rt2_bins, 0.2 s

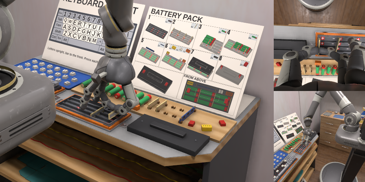R 506 42 48, 0 2 -100, 2 100 2, 0, tips 0 -12 157, 30 98 175, 0 8 159, -30 98 175. Base. Camera -289 -550 589, 76 49 -43, 55 -83 2

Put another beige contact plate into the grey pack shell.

0 129 129 123 138 121 130 255 128 128 128 128 128 128 128 128 128 128 128 128 128 128 128
